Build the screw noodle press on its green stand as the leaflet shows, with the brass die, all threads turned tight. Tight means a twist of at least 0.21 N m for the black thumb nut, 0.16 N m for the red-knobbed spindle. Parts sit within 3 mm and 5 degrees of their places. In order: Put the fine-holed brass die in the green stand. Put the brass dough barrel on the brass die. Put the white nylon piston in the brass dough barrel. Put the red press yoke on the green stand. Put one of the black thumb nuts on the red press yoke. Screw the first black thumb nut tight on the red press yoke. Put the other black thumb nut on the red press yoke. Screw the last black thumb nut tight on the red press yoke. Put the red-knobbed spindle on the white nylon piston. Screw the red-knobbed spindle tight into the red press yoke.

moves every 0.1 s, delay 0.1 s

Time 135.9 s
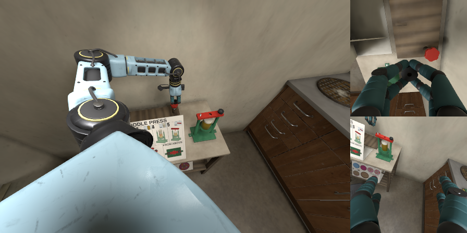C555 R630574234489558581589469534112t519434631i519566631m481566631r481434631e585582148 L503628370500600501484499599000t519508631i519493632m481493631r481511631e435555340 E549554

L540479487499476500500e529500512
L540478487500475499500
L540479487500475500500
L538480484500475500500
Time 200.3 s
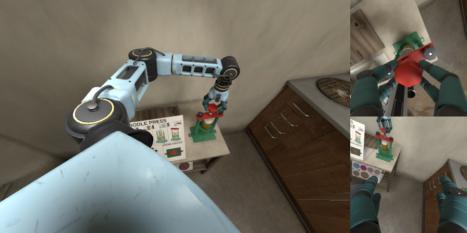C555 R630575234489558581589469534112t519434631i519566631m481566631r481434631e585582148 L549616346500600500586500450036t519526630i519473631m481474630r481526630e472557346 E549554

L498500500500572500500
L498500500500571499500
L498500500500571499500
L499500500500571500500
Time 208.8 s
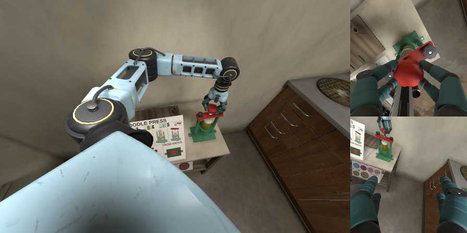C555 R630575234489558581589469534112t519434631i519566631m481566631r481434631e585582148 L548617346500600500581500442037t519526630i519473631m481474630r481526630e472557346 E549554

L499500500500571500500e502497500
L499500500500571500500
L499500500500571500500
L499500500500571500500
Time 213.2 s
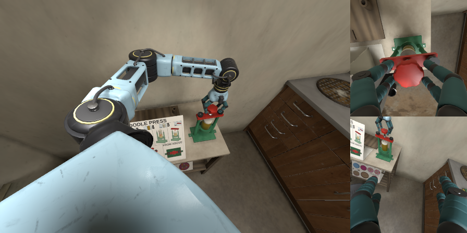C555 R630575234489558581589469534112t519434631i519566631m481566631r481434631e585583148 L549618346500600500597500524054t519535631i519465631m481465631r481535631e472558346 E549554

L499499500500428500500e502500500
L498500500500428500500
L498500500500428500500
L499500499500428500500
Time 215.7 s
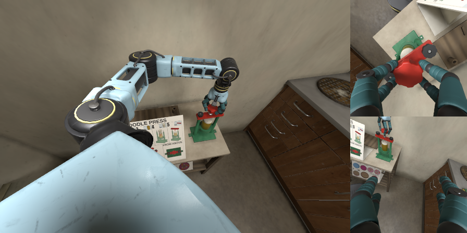C555 R630574234489558581589469534112t519434631i519566631m481566631r481434631e585582148 L549617346500600500416500554036t519526630i519473631m481474631r481526631e472559346 E549554

L499500500500567500500t499481494i500530488m500530488r500471488
L499500500500570500500t499482494i500529489m500529489r500472489
L499500499500570500500t499483495i500528490m500528490r500473490
L499500499500570500500i500527490m500527490
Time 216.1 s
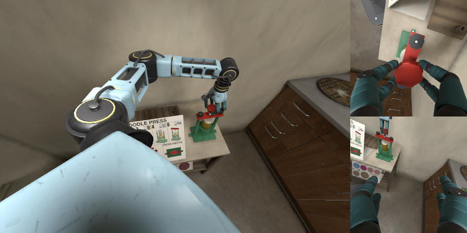C555 R630574234489558581589469534112t519434631i519566631m481566631r481434631e585582148 L549617346500600500475500597036t519526630i519473631m481473631r481526631e472559346 E549554

L498500499500570500500r500474490
L498500499501570500500e502496500
L498500499501570500500
L498500499501570500500
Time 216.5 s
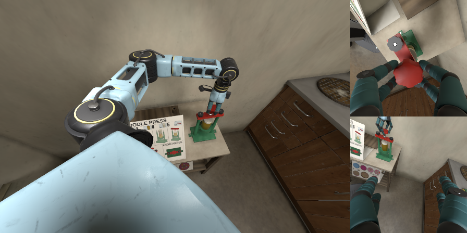C555 R630575234489558581589470534112t519434631i519566631m481566631r481434631e585582148 L549618346500600500552500586036t519526630i519473631m481473631r481526631e472558346 E549554

L498500500500571500500t499484495i500526491m500526491r500474491
L498500500500571500500
L498500500500570500500
L498500500500570500500
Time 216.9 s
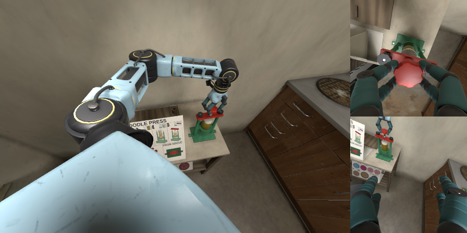C555 R630575234489558581589469534112t519434631i519566631m481566631r481434631e585583148 L548618346500600500597500522036t519526630i519473631m481473631r481526631e472558346 E549554

L498500500500570500500
L498500500500570500500
L498500500500570499500e501495501
L498500500500570499500
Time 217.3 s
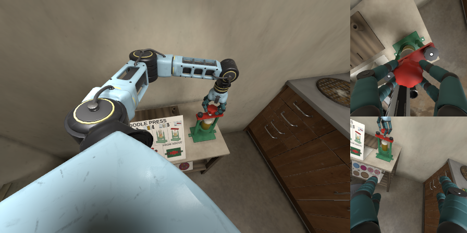C555 R630575234489558581589469534112t519434631i519566631m481566631r481434631e585583148 L548619346499600500584500447036t519526630i519473631m481473631r481526631e472558346 E549554

L498500500500570500500
L498500500500570500500
L498500500500567500500
L498500500500548500500
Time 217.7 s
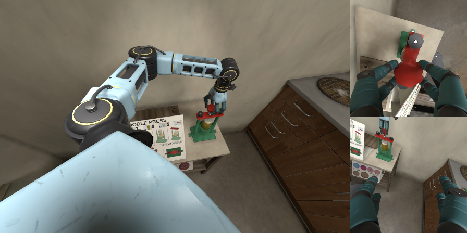C555 R630574234489558581589469534112t519434631i519566631m481566631r481434631e585582148 L548617346499600500521500402036t519526630i519473631m481473631r481526631e472556346 E549554

L498500500500527500500
hold
hold
hold
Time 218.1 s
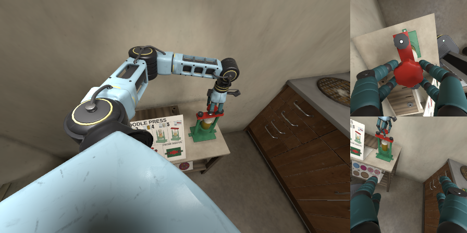C555 R630574234489558581589469534112t519434631i519566631m481566631r481434631e585582148 L548618346499600500489500401036t519526630i519473631m481473631r481526631e472556346 E549554

hold
L498500500500508499500
L499500500500514500500
L499500500500514500500
hold
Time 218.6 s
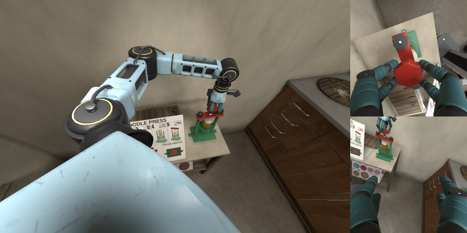C555 R630574234489558581589469534112t519434631i519566631m481566631r481434631e585582148 L549618346500600500481500402036t519526630i519473631m481474631r481526631e472556346 E549554

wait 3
Lt499488497i500520494m500520494r500480494
Lt500496499i500507498m500507498r500493498
L498499500t500501500i500499500m500499500r500501500
Lt500503500i500497500m500497500r500503500
Lt500505500i500495500m500495500r500504500
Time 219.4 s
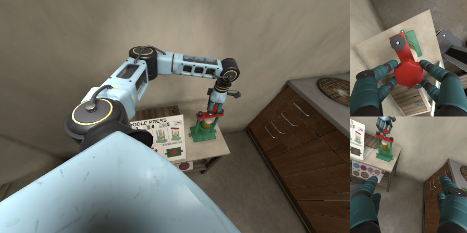C555 R630574234489558581589469534112t519434631i519566631m481566631r481434631e585582148 L549617346499600500476500403040t520527630i519471631m481472631r481528631e472556346 E549554

Lt499517500i500483500m500483500r500517500
Lt499530500i500472500m500471500r500529500
Lt499524500i500475500
Li500485499r500515499
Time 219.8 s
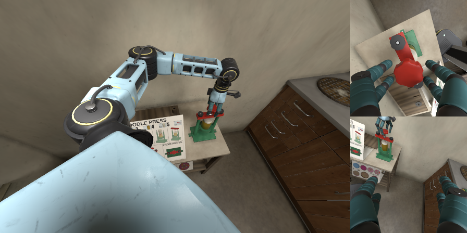C555 R630574234489558581589469534112t519434631i519566631m481566631r481434631e585582148 L548617346500600500476500403083t519551631i519452632m481452632r481548632e472556346 E549554

Lm500494499
Lt500501500i500498500m500498500r500502500
hold
L499498500
L499489499
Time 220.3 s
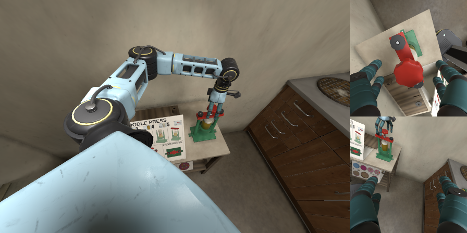C555 R630574234489558581589469534112t519434631i519566631m481566631r481434631e585582148 L548617346499600500476500403100t518558631i519442631m481442631r481558631e472556346 E549554

L498478499500500499500
L495464499499499495500
L490456498498498491500
L484456497497496486500
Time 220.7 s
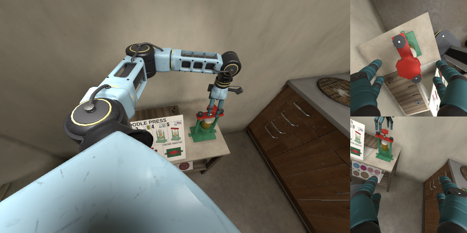C555 R630574234489558581589470534112t519434631i519566631m481566631r481434631e585582148 L547608346504600500476501403100t518558631i519442631m481442631r481558631e468553347 E549554

L480461496497495482500
L478466495496495480500
L477468495496495479500
L477469495496495479500
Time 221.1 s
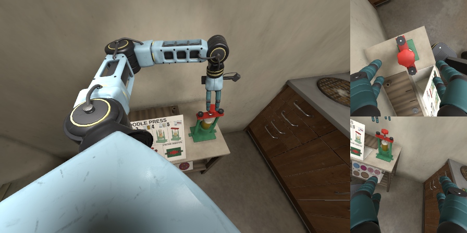C555 R630574234489558581589469534112t519434631i519566631m481566631r481434631e585582148 L542596345525597497482502402100t518558631i519442631m481442631r481558631e452551346 E549554

L477469495496495479500
L478470494496495479500
L480472495496495480500
L483477496497496484500
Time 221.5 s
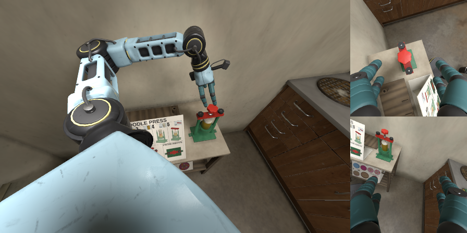C555 R630574234489558581589469534112t519434631i519566631m481566631r481434631e586582148 L536586343547588496488501401100t518558631i519442631m481442631r481558631e434549340 E549554

L487482497497497488500
L492489498498498493500
L496495499499499496500
hold
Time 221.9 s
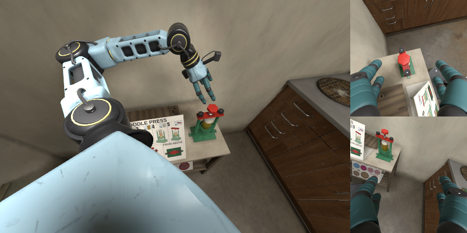C555 R630574234489558581589469534112t519434631i519566631m481566631r481434631e586582148 L533581343557582495491500400100t518558631i519442631m481442631r481558631e427549336 E549554

hold
hold
hold
hold
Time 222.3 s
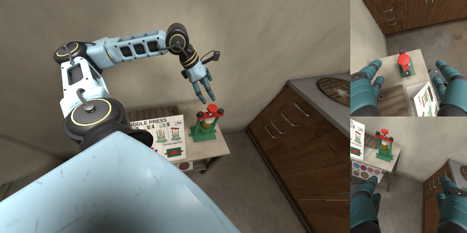C555 R630574234489558581589469534112t519434631i519566631m481566631r481434631e586582148 L533581342557582495491500400100t518558631i519442631m481442631r481558631e426549336 E549554

L499499499
hold
hold
hold
